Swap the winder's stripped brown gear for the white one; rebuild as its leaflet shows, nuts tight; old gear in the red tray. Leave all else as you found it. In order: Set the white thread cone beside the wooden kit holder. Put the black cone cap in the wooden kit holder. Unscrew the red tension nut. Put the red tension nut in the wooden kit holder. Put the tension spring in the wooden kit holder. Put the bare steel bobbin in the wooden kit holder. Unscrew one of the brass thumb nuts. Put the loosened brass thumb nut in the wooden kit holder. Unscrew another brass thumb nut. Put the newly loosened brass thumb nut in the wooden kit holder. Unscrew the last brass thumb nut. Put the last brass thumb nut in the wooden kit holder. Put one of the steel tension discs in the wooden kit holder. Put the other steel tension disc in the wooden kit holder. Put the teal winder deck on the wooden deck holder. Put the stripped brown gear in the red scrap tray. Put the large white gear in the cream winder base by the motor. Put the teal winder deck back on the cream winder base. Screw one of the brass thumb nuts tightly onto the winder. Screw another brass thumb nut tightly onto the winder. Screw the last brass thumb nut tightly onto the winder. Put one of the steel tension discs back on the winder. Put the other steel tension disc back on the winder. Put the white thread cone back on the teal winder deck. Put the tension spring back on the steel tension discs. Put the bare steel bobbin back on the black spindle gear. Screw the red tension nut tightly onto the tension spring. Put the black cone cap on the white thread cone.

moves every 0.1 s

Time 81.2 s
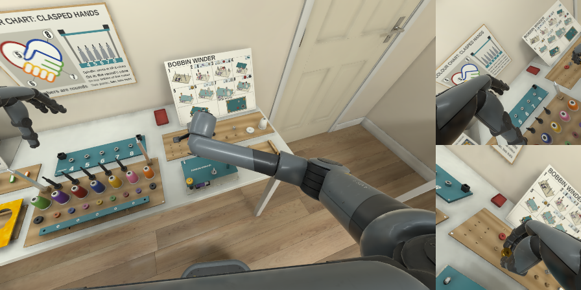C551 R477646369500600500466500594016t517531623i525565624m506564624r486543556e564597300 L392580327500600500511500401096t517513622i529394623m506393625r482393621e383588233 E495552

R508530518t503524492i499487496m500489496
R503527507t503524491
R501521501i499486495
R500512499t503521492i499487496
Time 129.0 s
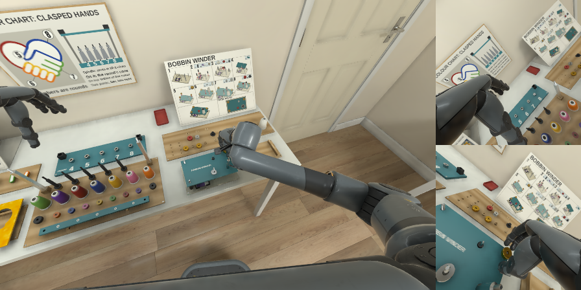C551 R508644356500600500466500594034t517521624i526572625m506572625r487540567e594599284 L392581327500600500511500401096t517513622i529394623m506393625r482393621e383588233 E495552

Ri499490500
Rt500506500i500495500m500495500
Rt500505500i500495500m500495500
Rt500504500i500500499m500495500
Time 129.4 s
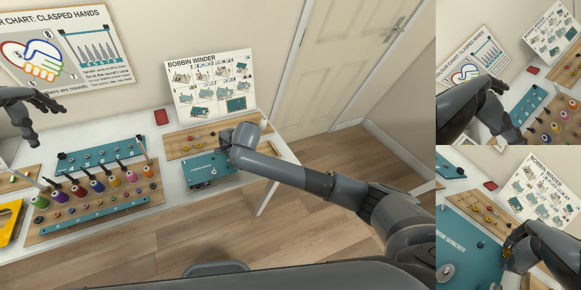C551 R508644356500600500466500594020t517529624i525565625m506565625r487540567e594599284 L392581327500600500511500401096t517513622i529394623m506393625r482393621e383588233 E495552

Rt501509497i500494498m500496498r500500499
Rt502518494i499489497m500493496r500500497
Rt502519493i499488497m500492496
R500499500r500500497
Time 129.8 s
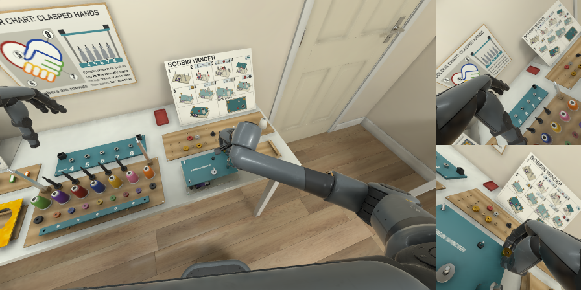C551 R508644356500600500466500594016t517532623i525564624m506564624r487540564e594599284 L392581327500600500511500401096t517513622i529394623m506393625r482393621e383588233 E495552

R500497500t502519493i499488496m500492496r500500497
R500496500r500500497
Rm500491496r500500497
Rt503520493i499487496m500491497r500500497
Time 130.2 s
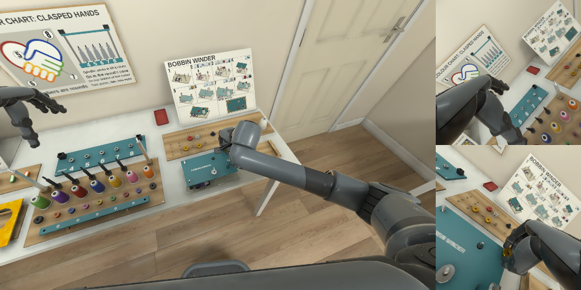C551 R508643356499600500466499594016t517532623i525564624m506564623r487540560e594599284 L392581327500600500511500401096t517513622i529394623m506393625r482393621e383588233 E495552

hold
Rr500501498
R501495500t503521492r500501498
R501487500
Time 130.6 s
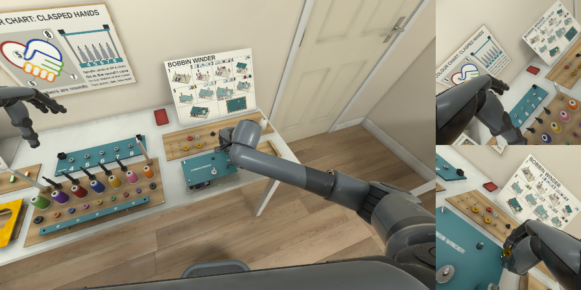C551 R508641356499600500466499594016t517532623i525564624m506564624r487541557e594598284 L392581327500600500511500401096t517513622i529394623m506393625r482393621e383588233 E495552

R499479502t503520493r500501499
R497475504
R490481513
R480496526
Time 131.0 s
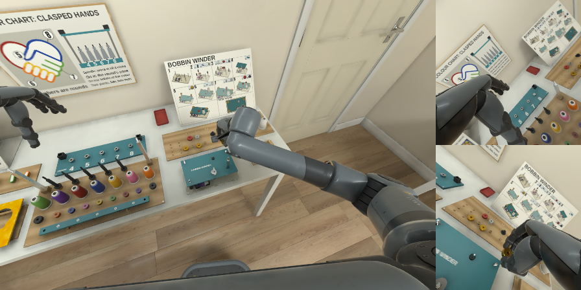C551 R505633361499600500466499594016t517532623i525564624m506564624r487542557e592596289 L392580328500600500511500401096t517513622i529394623m506393625r482393621e383588233 E495552

R473508535
R471515538
R471517538e463495522
R472517537t503518493i499488496r500501500 L500499499
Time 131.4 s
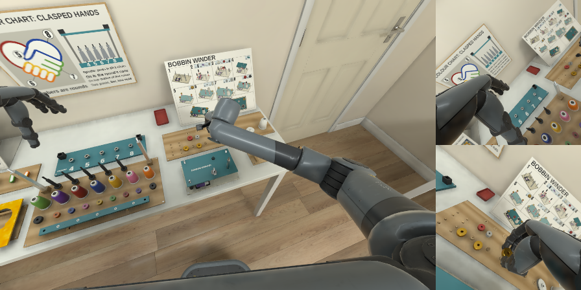C551 R492639377500600499466501594016t517532623i525564624m506564624r487542557e576595298 L392581327500600500511500401096t517513622i529394623m506393625r482393621e383588233 E495552

R474520535
R477526531
R483528523t503520493i499487496
R491527511t504523492i499486496m500490496
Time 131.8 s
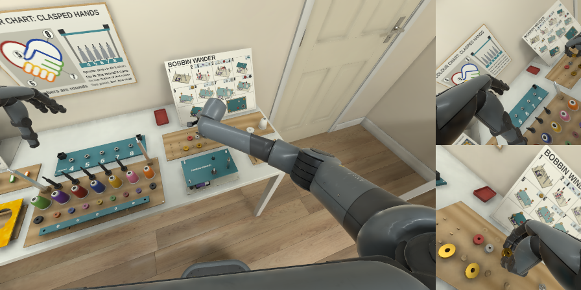C551 R483650388500600499466501594016t517531622i525564624m506564624r486543557e559593304 L392580327500600500511500401096t517513622i529394623m506393625r482393621e383588233 E495552

R497522504t504523491i499486495
R501517500
R501511499t504522492
hold
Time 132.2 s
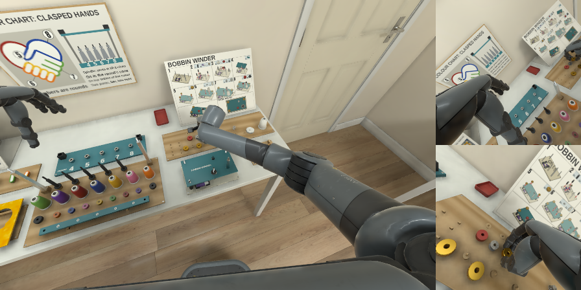C551 R483657389499600500466500594015t517531622i525563624m506563624r486543557e555594303 L391580327500600500511500401096t517513622i529394623m506393625r482393621e383588233 E495552

hold
Rt503521493i499487496m500491497
hold
Rt503520493i499488496m500492496
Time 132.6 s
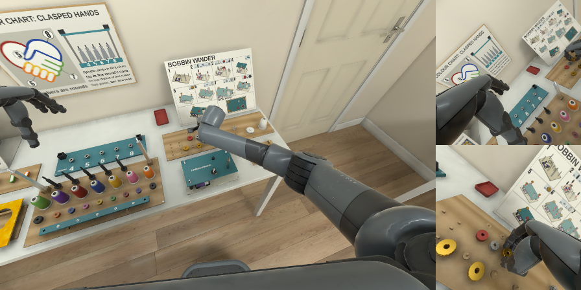C551 R483657389499600500466500594016t517531623i525563624m506563624r486543557e555595302 L392580327500600500511500401096t517513622i529394623m506393625r482393621e383588233 E495552

Rt503519493m500492496
Rt502510497i500494498m500496498
Rt500501500i500499500m500500501
Rt500499500i500501500m500501500
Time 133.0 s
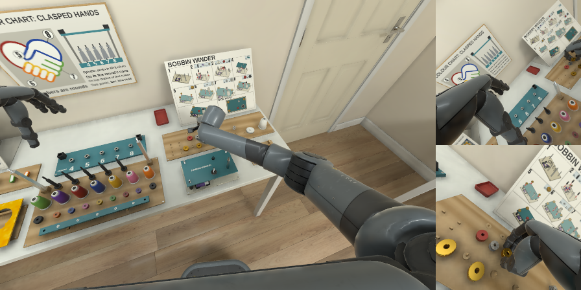C551 R483657389499600500466500594018t517530623i525564625m506564624r486543557e555595302 L392580327500600500511500401096t517513622i529394623m506393625r482393621e383588233 E495552

Rt500499500i500502500m500502500
R500500500t500499500i500502500m500502500
Rt500498500i500503500m500503500
Rt500493500i501506500m500506500r500499504
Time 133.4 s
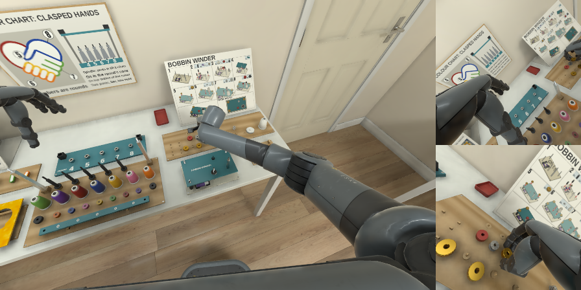C551 R483657389499600500466500594023t517528623i525567625m506567624r486543557e555595302 L392580327500600500511500401096t517513622i529394623m506393625r482393621e383588233 E495552

Rr500499505
Rr500499505
Rr500499505
R500494500r500499504
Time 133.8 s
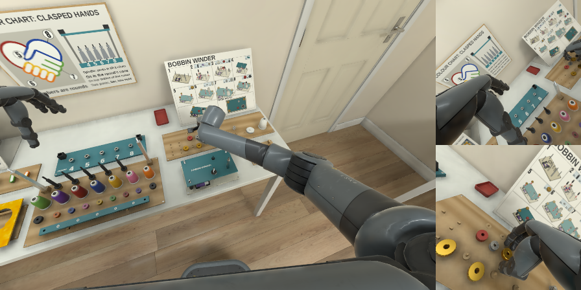C551 R483657389499600500466500594033t517522623i526572625m506572624r487541564e555595302 L392580327500600500511500401096t517513622i529394623m506393625r482393621e383588233 E495552

R500483500r500499504
R500475500r500499502
R500472500e509491506
R501471500
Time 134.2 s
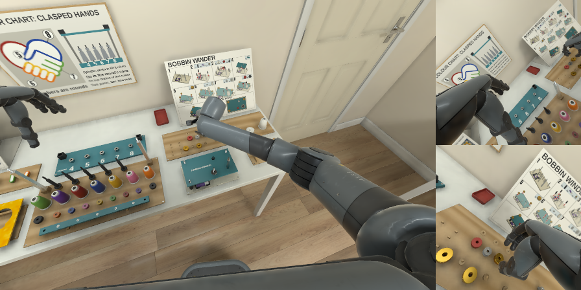C551 R483646389499600500466499594034t517522623i526572625m506572624r487540566e558592304 L392580327500600500511500401096t517513622i529394623m506393625r482393621e383588233 E495552

R500471500
R500471500
R500471500
R500472500
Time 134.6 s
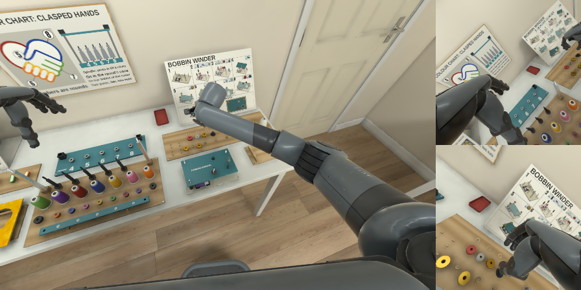C551 R483633389499600500466499594034t517522623i526572625m506572624r487540566e561589306 L392580327500600500511500401096t517513622i529394623m506393625r482393621e383588233 E495552

R500474500
R500481500
R500491500
hold
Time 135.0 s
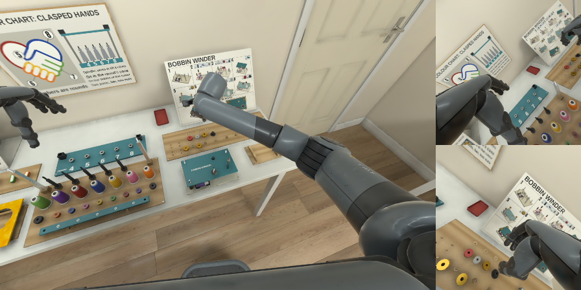C551 R483626389499600500466500594034t517522623i526572625m506572624r487540566e561587308 L392580327500600500511500401096t517513622i529394623m506393625r482393621e383588233 E495552

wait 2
Rt500496501i500505501m500496498
Rt500486502i501516502m500484488
Rt500474501i502526501m500475470
Rt500471498i502526498m500477462
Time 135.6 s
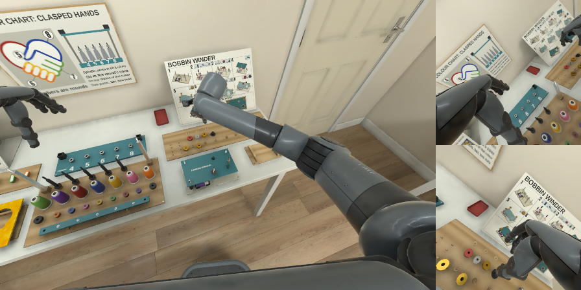C551 R483626389499600500466500594047t516508625i527588627m506555610r487540566e561587308 L392580327500600500511500401096t517513622i529394623m506393625r482393621e383588233 E495552

Rt501479497i502517497m500489470
Rm500499482
Rm500500491
Rm500500495
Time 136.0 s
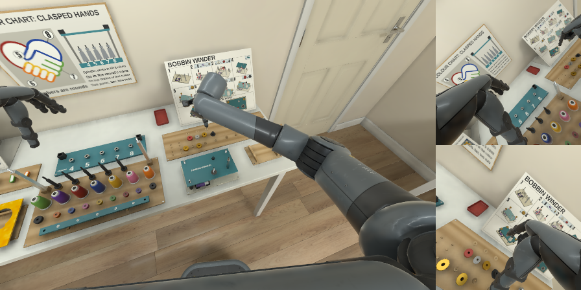C551 R483627389499600500466500594071t517488622i529605624m506545577r487540566e561587308 L392580327500600500511500401096t517513622i529394623m506393625r482393621e383588233 E495552

hold
R501500497t499509501i499493501
R504500485t500515502i499487501
R508500471t500516497i499486499e523509491
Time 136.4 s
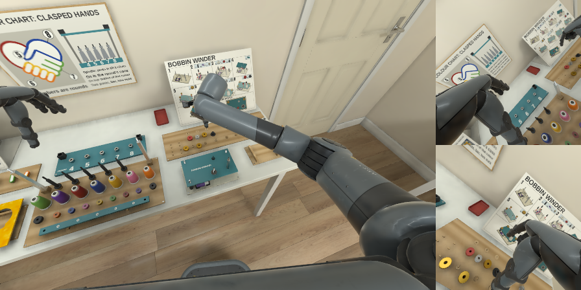C551 R483627386499600500466500594059t517495623i528598625m506544575r487540566e563588306 L392581327500600499511499401096t517513622i529394623m506393625r482393621e383588233 E495552

R511501458t500514492i499488494
R513502450t500513486i499488487
R513502447t500512487i499488486
R513502446t500510492i499489491
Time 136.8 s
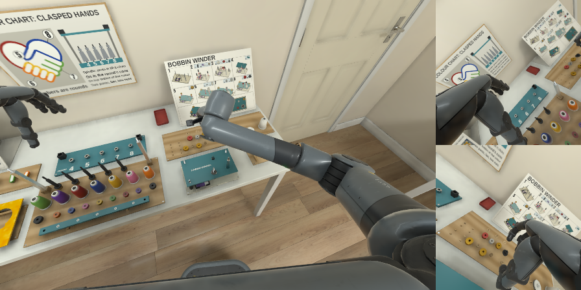C551 R489627366499600501466499594031t517514611i527579613m506544575r487540566e576595299 L391580327500600500511500401096t517513622i529394623m506393625r482393621e383588233 E495552

R513502446t500510497i499490496e526511478
R513503447t500504499i499495498m500500499e525508478
R513506448t501513496i499487494m500500497r500500498
R512511453t500501500i500497500m500499500r500500501
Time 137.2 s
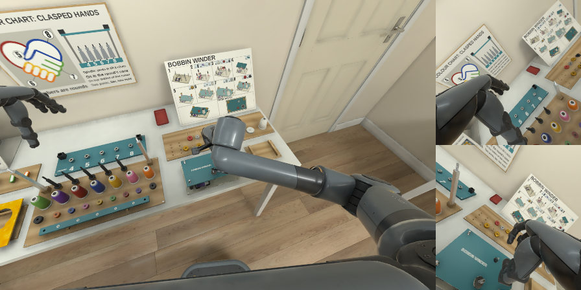C551 R495629343499600501466499594016t517524607i526568607m506544574r487540566e588599288 L392580327500600500511500401096t517513622i529394623m506393625r482393621e383588233 E495552

R507519468t500500501m500500501r500500501
R503523485t500497501i500500502m500500501r500500501
R501516495t501511496i499488495m500500498r500500498
Rt499500500i500501501m500500501r500501500
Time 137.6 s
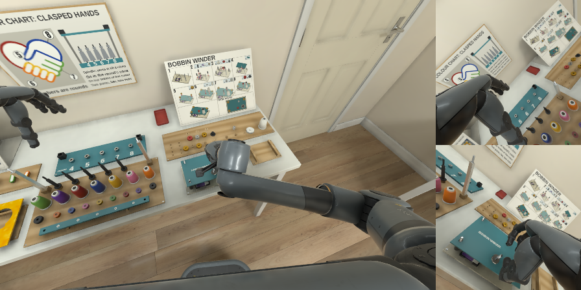C551 R497636334499600501466499594010t518527607i525563607m506544574r487540566e591602282 L392580327500600500511500401096t517513622i529394623m506393625r482393621e383588233 E495552

Rt499498501m500500501r500500501
Rr500500501
R500502500t500497501
R500511500i500501500
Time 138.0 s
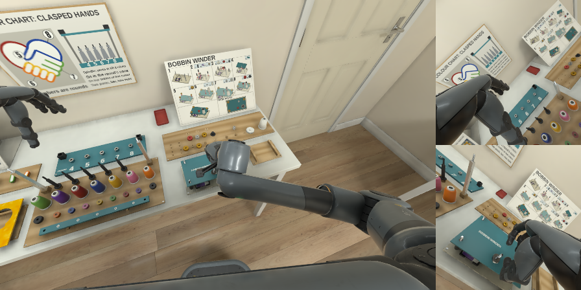C551 R497637334500600500466500594014t517525607i526567609m506544575r487540567e591602282 L392580327500600500511500401096t517513622i529394623m506393625r482393621e383588233 E495552

R500520500
R500522500
R500521500
R500516499e500501498
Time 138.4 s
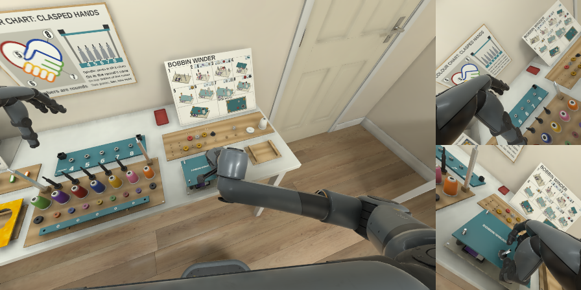C551 R497646334500600500466500594015t517524608i526568609m506544575r487540567e591604279 L392580327500600500511500401096t517513622i529394623m506393625r482393621e383588233 E495552

R500511499
hold
hold
R500500500
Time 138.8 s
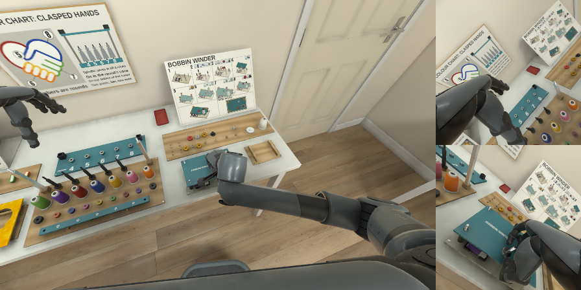C551 R497649334500600500466500594015t517524608i526568609m506544575r487540567e591604279 L392580327500600500511500401096t517513622i529394623m506393625r482393621e383588233 E495552

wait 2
Rt500501500i500499500
Rt500505500i499495500
hold
Ri499495500
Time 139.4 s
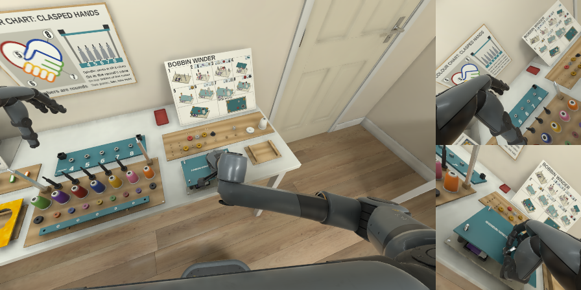C551 R497649334500600500466500594009t517528608i525563609m506544575r487540567e591605279 L392580327500600500511500401096t517513622i529394623m506393625r482393621e383588233 E495552

Rt500502500i499495500
Ri499495500
Rt500498499i500499499
Rt501501499i500498498m500500498r500500498
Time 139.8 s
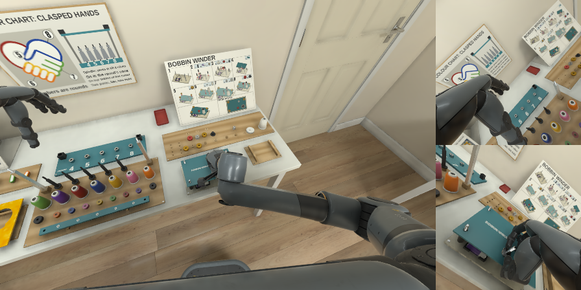C551 R497649334500600500466500594007t517528607i525561609m506544575r487540567e591604279 L392580327500600500511500401096t517513622i529394623m506393625r482393621e383588233 E495552

Ri500497498m500500497r500500497
Rt501503499i500496498m500500497r500500497
Rm500500497r500500497
Rt500503499m500500497r500500497
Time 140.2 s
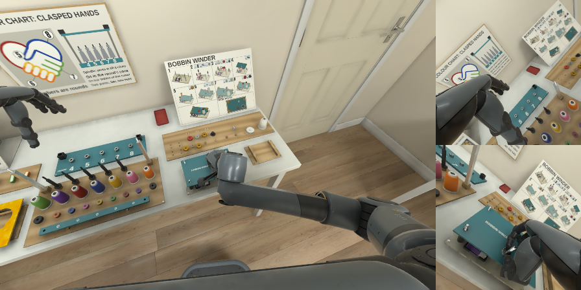C551 R497649334500600500466500594007t517529607i525561609m506544572r487540563e591604279 L392580327500600500511500401096t517513622i529394623m506393625r482393621e383588233 E495552

Rm500500497r500500497
Rm500500497r500500497
R500494500m500500497
R500485500
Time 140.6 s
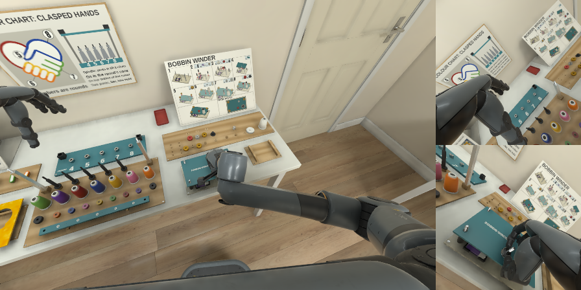C551 R497647334500600500466500594007t517529608i525561609m506544567r487540559e591604279 L392580327500600500511500401096t517513622i529394623m506393625r482393621e383588233 E495552

R500480500m500500497r500501499
R500479500
R500477501
R500475502
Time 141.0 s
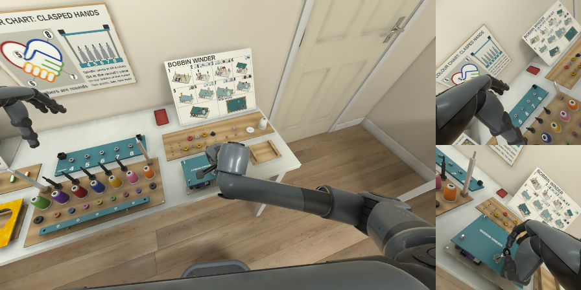C551 R497637334499600500466499594007t517529608i525560609m506544565r487541559e591603281 L392580327500600500511500401096t517513622i529394623m506393625r482393621e383588233 E495552

R501479514
R502488531e496489517
R503499543e494489518
R504507549e491492516
